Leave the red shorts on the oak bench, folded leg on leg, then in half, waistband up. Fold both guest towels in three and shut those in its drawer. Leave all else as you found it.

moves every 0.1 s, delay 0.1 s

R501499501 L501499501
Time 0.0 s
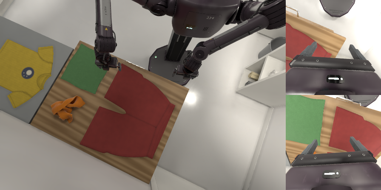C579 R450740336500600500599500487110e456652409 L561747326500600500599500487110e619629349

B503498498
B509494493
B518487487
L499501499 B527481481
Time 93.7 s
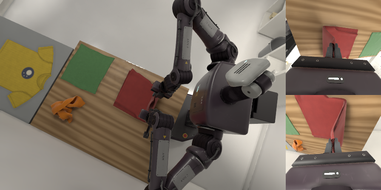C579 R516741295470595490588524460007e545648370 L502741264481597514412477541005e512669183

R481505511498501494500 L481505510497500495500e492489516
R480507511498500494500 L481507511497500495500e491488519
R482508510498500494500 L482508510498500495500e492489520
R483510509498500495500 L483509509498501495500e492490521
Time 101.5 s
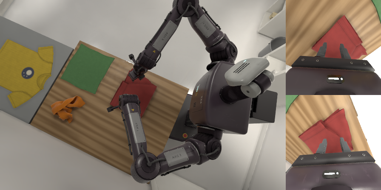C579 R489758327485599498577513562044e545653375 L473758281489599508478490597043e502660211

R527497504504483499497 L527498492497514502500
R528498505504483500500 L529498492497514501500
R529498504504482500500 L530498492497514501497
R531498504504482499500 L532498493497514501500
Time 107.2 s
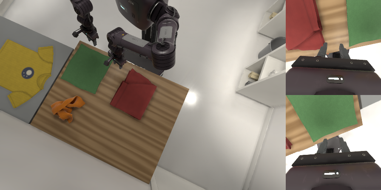C579 R411756388491599489425500566041e378646445 L456756349491599490425500566040e518654324

B518448543
B516450541
B515454538
B514457536
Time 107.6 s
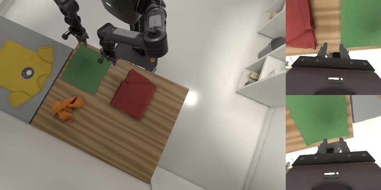C579 R397757386492599488417500556041e361646440 L447756352493599489417500556040e512654333

B513460533
B512463530
B511467527
B509471525
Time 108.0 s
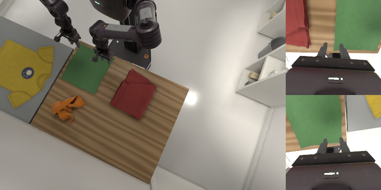C579 R385756383493599488412500548041e344646433 L438756355494599488412500548040e505654342

B508475521
B506479518
B505483514
B504487511
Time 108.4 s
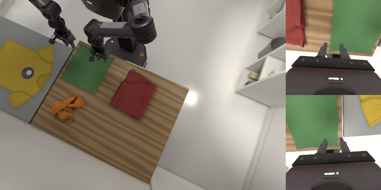C579 R378756381494599487409500542041e334646428 L433756356495599488409500541040e501654348

B503491508
B501495504
hold
hold
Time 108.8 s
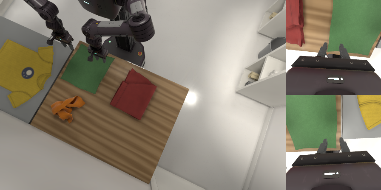C579 R376757380495599487408500539041e330646426 L431756356495599487408500539040e499654350

R506503507 L504504507
R509508513499501500497 L506509513499501501497
R513514519499501501500 L508515519
R516519523499501501500e504513481 L509519523499501501500
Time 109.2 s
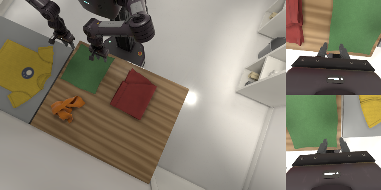C579 R378758382494599487408500540041e330647425 L432758359494599487408500540040e499655350

R516522522499501500500e499525478 L509522522498502501500
R514523519499501500500e500528477 L508523520
R511525517499501501500 L507525517
R509526514499501500500 L506526514499501500500
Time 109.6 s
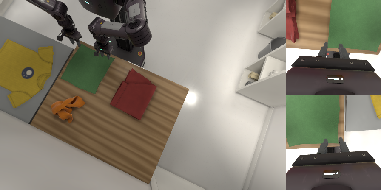C579 R384768391493599485409500541038e331656415 L436768368493599485409500542037e494659347

R507526510499501500500 L505526510
R504527507e502527485 L503526507e495530491
R502526505e495533491 L502525505e499532492
R501523504e492534496 L501523503e501528494
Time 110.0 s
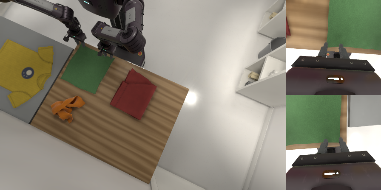C579 R387780396493598484409500542038e334666406 L438780372493598484409500542037e488669343

R500518502e493527499 L500518502e503523496
R500513502e495519500 L501512502e504518498
R500506502500500500497e497510501 L501505502
R500503502500500500496 L501503502500500500497
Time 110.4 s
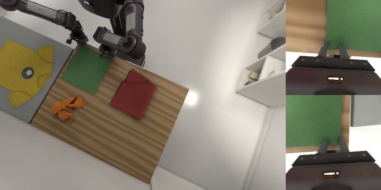C579 R387788396493598484409500542038e332677405 L438788373493598484409500542037e489680341

R500503502500500500508
hold
R500503502501500500500 L501503501501500500496
L501503501501500500509
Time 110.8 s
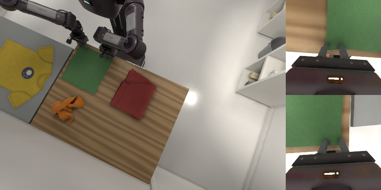C579 R387788396493598483409500542036e331678405 L438788373492598484409500542037e489680341

hold
hold
R500503501501500500495 L501503501500500500494
hold
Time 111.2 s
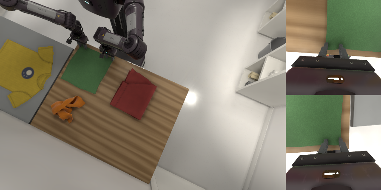C579 R387788396493598484409500542036e331678406 L438788373492598484409500543036e490680341

hold
hold
R500502502
R500502502
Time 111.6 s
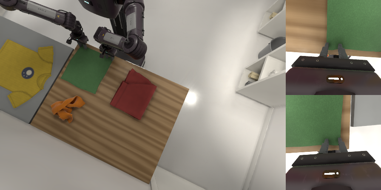C579 R388788396493599484409500542032e331678406 L438788373492598484410499543031e490680341

R500503501500500501494 L500502501500500499494
R501502501 L499502502
R502502500500500500494 L498503502500500500494
R503503500 L498503502
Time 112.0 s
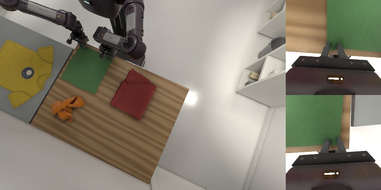C579 R388788396492598484409500542026e332678405 L438788373493598484410500543025e488680341

R503502500500500500495 L499502502500499500495
R503502500 L498502502
R503502500501500500492 L498503502500500499492
R503502499500500500492 L498503502500500500492
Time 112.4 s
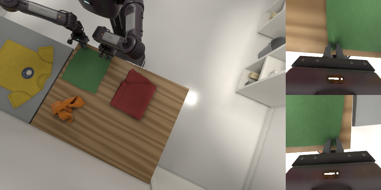C579 R389788396493598484409500542016e333678404 L437788374492598484409500542016e487680341

R502502500 L498502502500500500500
R504502499 L497502503
R504502499 L497503503
hold
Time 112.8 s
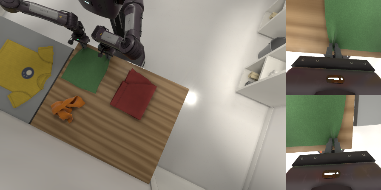C579 R390788395492598484409500542007e334679403 L435788374492598484409500542006e485681341

hold
hold
R501498499503500499500 L499498500503500499500
R500493498506500497500 L498493499506500498500
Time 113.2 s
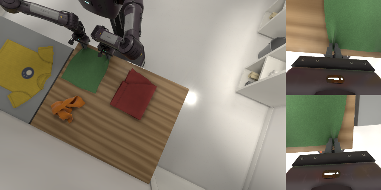C579 R391788395492599485409500542006e335679403 L435788374493599484409500542006e484681341

R498487497508500496495 L498488497509500496495
R498483497510500495500 L498483496511500495500
R498483495512500494500 L498482495512500495500
R497484494513500494500 L498485494512500494500
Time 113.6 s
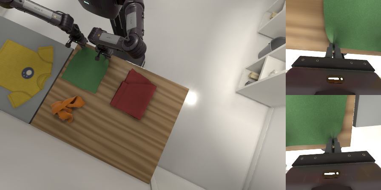C579 R390781393500600501409500542006e329674409 L434781372500600501409500542005e491676342

R497486493513500494500 L497486493512500494500
R497488493513500494500 L496487493513500494500
R496488492513500494500 L496488491513500494500
R495488490513500494500 L495489490513500494500
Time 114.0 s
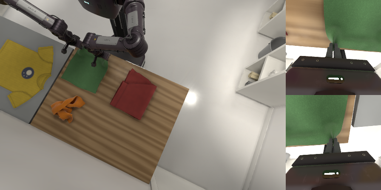C579 R388776390508598518409500542004e327673411 L433776369508598518409500542004e491674342

R494489488513500494500 L495489489514500494500
R494489487514500494500e512497488 L494489488514500494500
R494490486514500494500 L494490486513500494500e472496502
R493492485512500495500 L494492485512501494500e468492503
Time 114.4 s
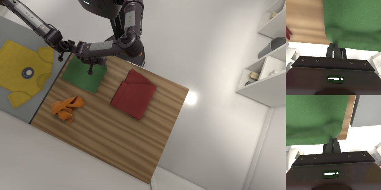C579 R385771384518591538409500542004e330672409 L430771363517591538409500542004e486674342

R493495485510500496500 L493495485510500495500e466493505
R493499485508500496500 L493499485508500496500e467498505
R493504485507500497500 L493504484507500497500
R493508485506500498500 L493508484505500498500
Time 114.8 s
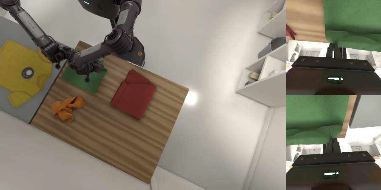C579 R382770376524583551409500542004e337672402 L427770356524583551409500542004e473671344

R493512486504500498500 L493512486504500499500
R494513487502500499500 L494513487503500499500
R495515489 L495515489
R496516491 L496516491
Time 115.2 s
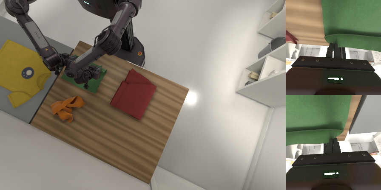C579 R379776369526579556409500542004e348677394 L423776348526579556409500542004e458677347

R497516494 L497516494
R497514495 L498514495
R499511497 L499512497
R499508499 L500508499
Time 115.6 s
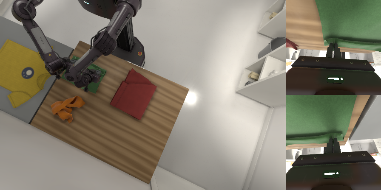C579 R377782366526579556409500542004e352681391 L422782346526579556409500542004e454682348

R500504501 L501504501
hold
R500500501
hold
hold
